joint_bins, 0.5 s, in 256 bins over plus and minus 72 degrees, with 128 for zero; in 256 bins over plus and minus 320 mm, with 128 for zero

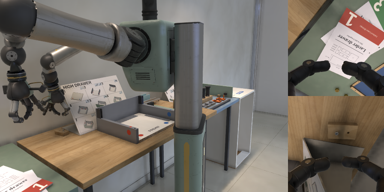R joints 100 -4 -126 65 -72 22 165, 590 -48 115, -3 -19 -98, 99 -13 -1, 16, tips 0 -18 129, 23 103 129, 0 16 131, -23 103 129. L joints 130 66 -126 122 -82 13 67, 432 360 240, 1 -1 -100, -27 96 -1, 16, tips 0 18 129, 23 -103 129, 0 -16 130, -23 -103 129. Torso joints 751. Base. Camera -246 1009 521, 31 -92 -24, -95 -31 -4

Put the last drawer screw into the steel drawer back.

112 126 132 114 127 117 121 34 128 128 128 128 128 128 128 128 128 128 128 128 128 128 128 128 128 128 128 34 128 128 128 128 128 128 128 128 128 128 128 128 128 128 128 128
